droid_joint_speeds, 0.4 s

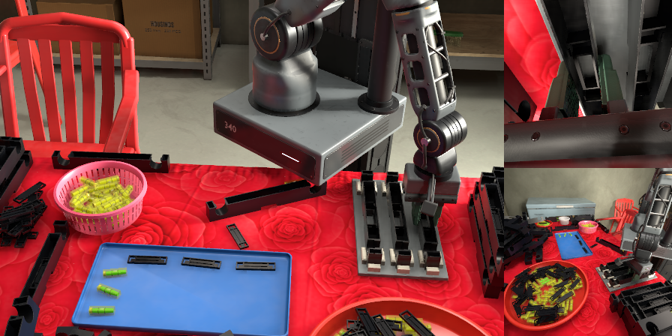R joints -85 38 118 0 24 47, 96 392 36, 0 1 -100, 61 -79 -1, 23. Torso joints 478. Base. Camera 1058 826 866, -60 -55 -58, -68 73 0

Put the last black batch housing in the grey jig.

[0.00, 0.01, -0.01, 0.00, 0.01, -0.01, 0.64, 0.000, 0.000, 0.000, 0.000]
